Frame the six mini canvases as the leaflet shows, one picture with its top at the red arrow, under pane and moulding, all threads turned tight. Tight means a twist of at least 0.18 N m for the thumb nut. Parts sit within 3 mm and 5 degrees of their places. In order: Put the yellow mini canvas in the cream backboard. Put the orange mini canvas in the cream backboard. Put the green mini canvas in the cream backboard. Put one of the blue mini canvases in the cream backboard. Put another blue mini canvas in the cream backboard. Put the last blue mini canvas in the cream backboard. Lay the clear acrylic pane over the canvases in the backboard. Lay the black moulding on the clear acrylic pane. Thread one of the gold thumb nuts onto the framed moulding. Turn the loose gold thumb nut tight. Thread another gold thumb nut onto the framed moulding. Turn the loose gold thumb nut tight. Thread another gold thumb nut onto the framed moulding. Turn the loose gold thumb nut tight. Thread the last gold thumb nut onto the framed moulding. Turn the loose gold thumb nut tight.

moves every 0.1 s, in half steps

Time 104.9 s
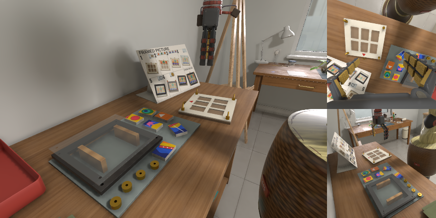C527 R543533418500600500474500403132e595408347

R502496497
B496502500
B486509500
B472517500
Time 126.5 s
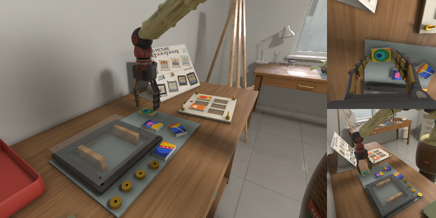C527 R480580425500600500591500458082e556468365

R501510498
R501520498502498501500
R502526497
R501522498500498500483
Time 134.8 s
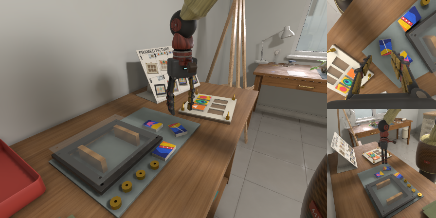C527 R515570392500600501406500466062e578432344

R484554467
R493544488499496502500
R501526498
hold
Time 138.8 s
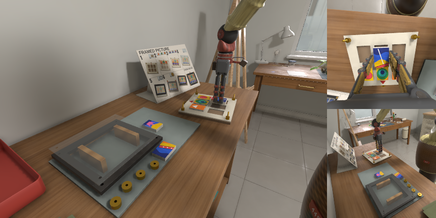C527 R567578439500600500455500411049e601438370

R502512497
R501510498
hold
hold
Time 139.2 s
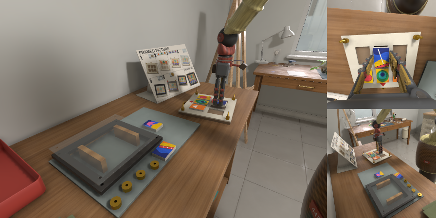C527 R567581439500600500455500411049e601439371

hold
hold
R502504497
R502510497
R502514497
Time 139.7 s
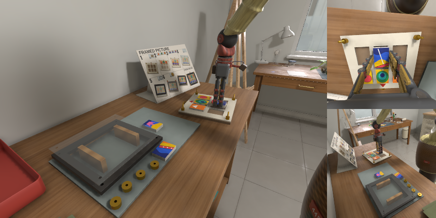C527 R568582439500600500455500411049e600440372

R501510498
R502508497
R502504497
R502502497
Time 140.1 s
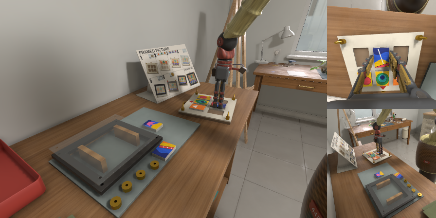C527 R568585439500600500455500411049e600441372

R501500498
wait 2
R501500498500500500510
R501500498500500500504
hold
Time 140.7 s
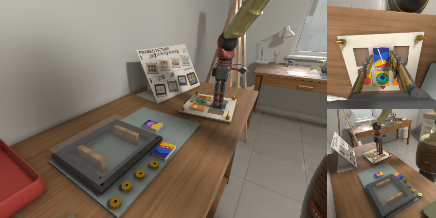C527 R568585439500600501455500411049e600441372

hold
hold
hold
R502484497
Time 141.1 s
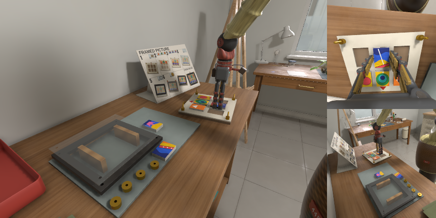C527 R568585439500600500455500411053e600442373

R502466497
R498442496500498500500
R491424492500494500500
R467426480500482500529
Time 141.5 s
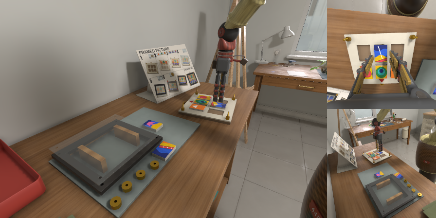C527 R566574438500600501458501409053e601436368

R436442462500466500500
R406466446498450499500
R387484438498440499500
R381496437500436500500
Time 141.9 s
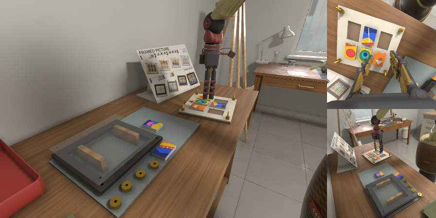C527 R546568427501600501492501400058e595433361

R382498432499434502500
R383498430499434502500
R380496431499434502500
R379496433499434502500
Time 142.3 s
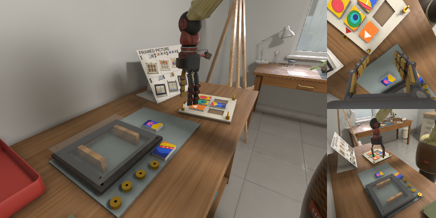C527 R522568414501600500538500408082e582435355

R379496433499434502500
R381498434499434502500
R382500432499436502500
R395514441498444503500
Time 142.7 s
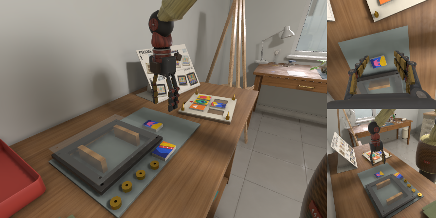C527 R497568401501600500575499434082e569440350

R420538453499456502500
R454554471501472503500
R480552487501488503500
R498536496
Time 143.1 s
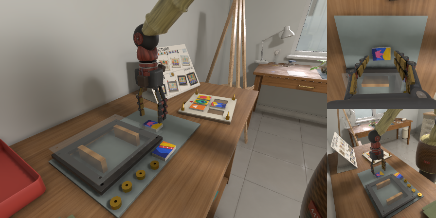C527 R488579395501600500586499448082e561449349

R503516499
R503502499501500503500
hold
R502498497
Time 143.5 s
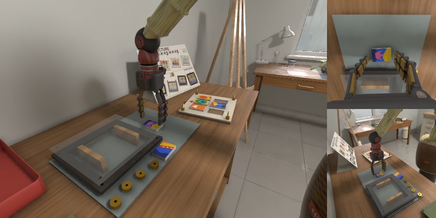C527 R488580396500600500586500448082e560450349

R502504497
R501516498
R501524498500498500500
R501528498
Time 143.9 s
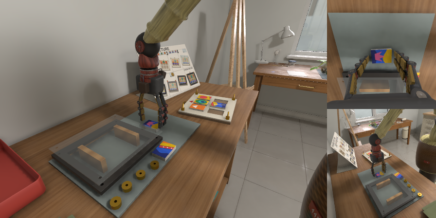C527 R488584396500600500586500449082e559452350

R501520498500498500483
R504508498
hold
hold
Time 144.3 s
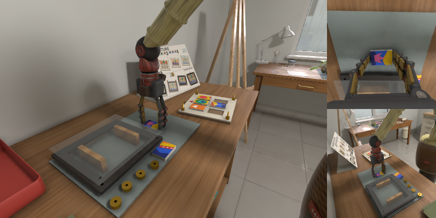C527 R488586396500600500586500449074e558453351

hold
hold
hold
R501498498500500500495
R501488498
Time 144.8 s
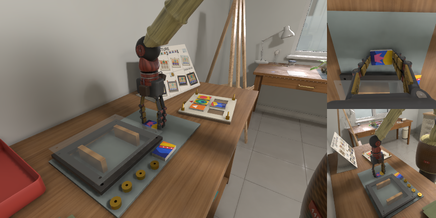C527 R488586396500600500586500449069e558453351

R501470498
R501446498
R504426498500502500500
R511418505500510500500
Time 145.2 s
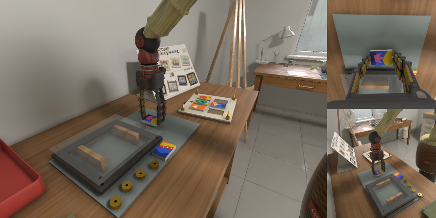C527 R488578396500600500586500449069e561448349

R524422514500524500500
R544440527500544500500
R564464541500564500500
R577486550498576499500
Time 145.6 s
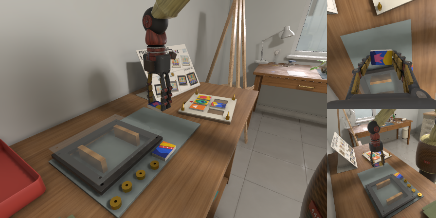C527 R496566401499600500568501427069e569440349

R581496552498578499500
R579496551501578498500
R580496549501580498500
R578496548501580498500
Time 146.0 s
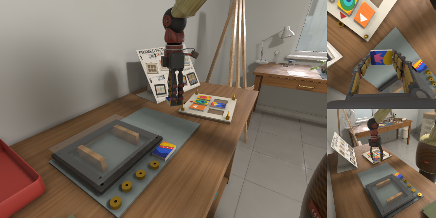C527 R512566412499600500518500402069e577437354

R580496549501580498500
R580496549501580498500
R580494549501580498500
R581498548501578498500
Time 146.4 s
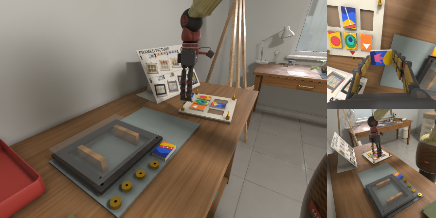C527 R528566422499600500462500408069e585435358

R580496549501578498500
R579496551501580498500
R579496551500580500500
R580496549500580500500
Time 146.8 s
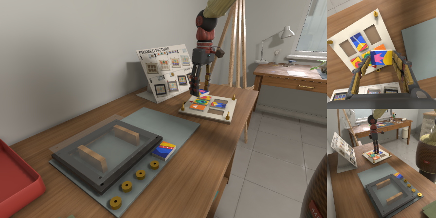C527 R544566433500600500418499442069e592435363

R580496549501580498500
R580496549501580498500
R580496549501578498500
R578496548501578498500
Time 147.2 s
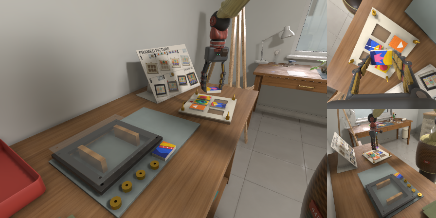C527 R560566444499600500400499495069e600436369

R577498550501580498500
R567516540501568498500
R549542528501546498500
R525556512501524498500
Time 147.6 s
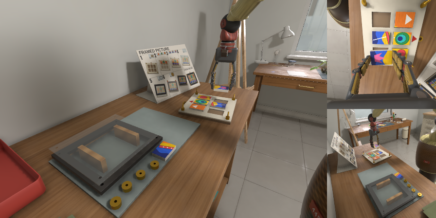C527 R574570453500600500409500541069e605439375

R511556502
R501542498502502501500
R501526496
R499514497
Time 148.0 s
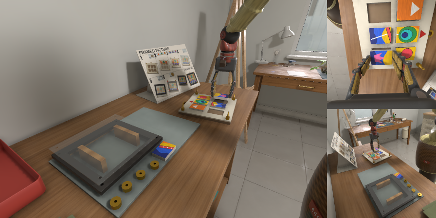C527 R575580454500600500411500545069e605444378

R502510497
R502508497
R501502498
hold
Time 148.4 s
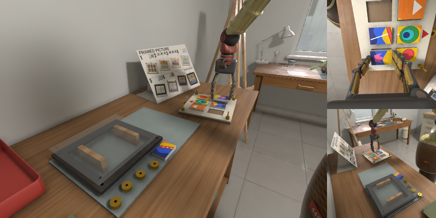C527 R575582454500600500411500545069e604445379

hold
hold
R501502498
R501510498
R501512496
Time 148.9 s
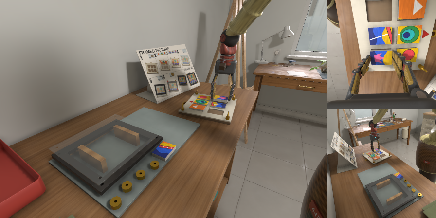C527 R575583454500600500411500545069e604446380

R499510497
R501506498
R502506497
R501504498
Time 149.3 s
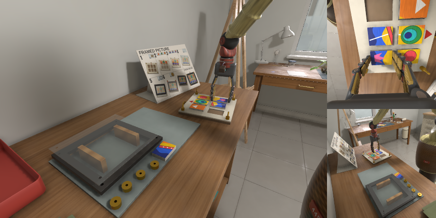C527 R575585454500600500411500545069e604447380

hold
Re493500510
hold
hold
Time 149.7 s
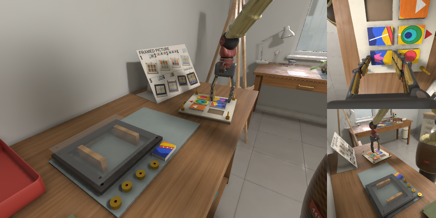C527 R575585454500600500411500545069e604447381

R501500498500500500510
R501500498500500500504
hold
hold
hold
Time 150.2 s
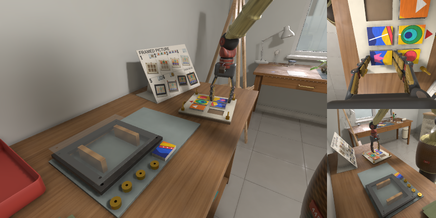C527 R575586454500600500411500545073e604447381

hold
R503492495
R502478497
R502458497
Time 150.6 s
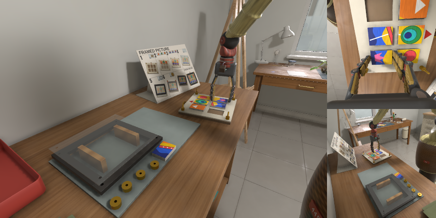C527 R575584454500600500411500545073e604446380

R497436493500498500500
R491424484500494500509
R475428466500484500500
R457444442498474499500
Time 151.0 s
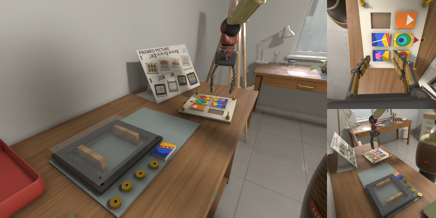C527 R571570449499600500407499538075e605438374

R437468419498466499500
R425486404500460500500
R422498394500456500500
R422498394500454500500
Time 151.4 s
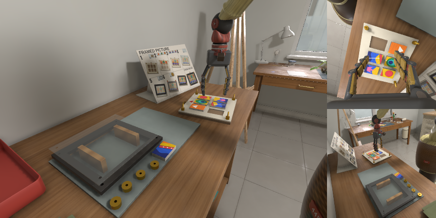C527 R556568430500600501400500510082e599432363

R422496394499454502500
R422496394497454501500
R422496394497456501500
R421498396499456502500
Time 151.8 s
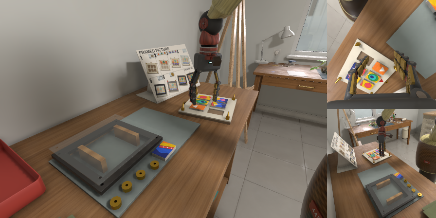C527 R540568409501600501402501478082e592428352

R421496396499456502500
R421496396499454502500
R419496395497454501500
R419498395497454501500
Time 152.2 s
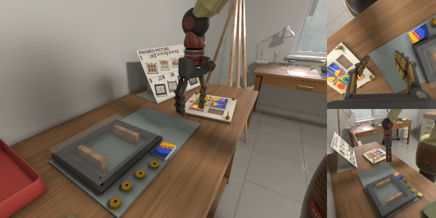C527 R523568388501600501414501448082e584427342

R419498395499456502500
R422498394499456502500
R424500395499456502500
R426508402497458501500
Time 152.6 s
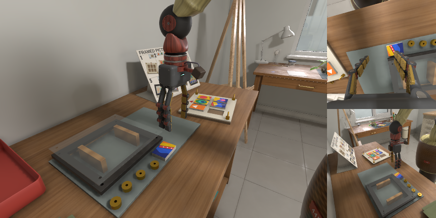C527 R507568367501600501435501424082e577428332

R441530424497466501500
R460550449499476502500
R481554475498488503500
R494544491498496503500
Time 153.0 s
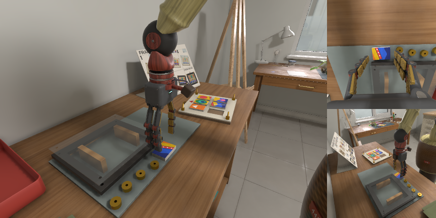C527 R499578357501600501446501416082e568433329

R501524498
R502508501
hold
R503498499500500500500
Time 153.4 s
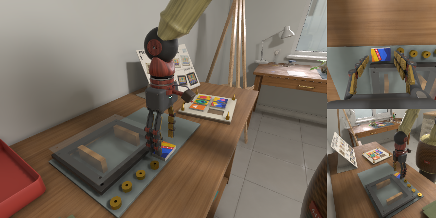C527 R499580357500600500446500416082e567435330

R503500499
R503510499
R504520501
R504528501500498500500
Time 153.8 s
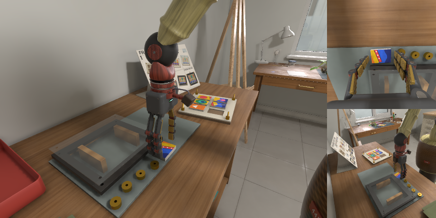C527 R500583357500600500446500416082e566437330

R503526502500498500483
R503516499
hold
hold
